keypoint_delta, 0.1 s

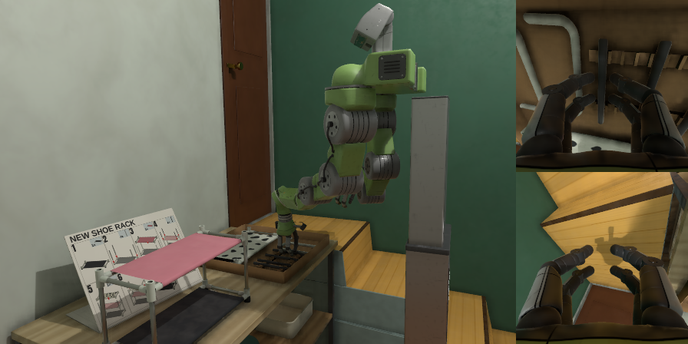R 429 429 1897, 0 86 50, -70 36 -62, 24, tips 18 -20 146, 18 20 146, -18 20 146, -18 -21 147. L 118 566 1585, 10 98 18, -48 20 -85, 20, tips 19 18 146, 18 -18 146, -18 -18 146, -18 18 146. Base. Camera 1373, 0 14 99, 100 3 0

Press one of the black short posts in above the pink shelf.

R500500500503498502497501497t500500500i500500500m500500500r500500500 L500506501498500497502498505t500500501i500500500m500500500r500499500 B500500500
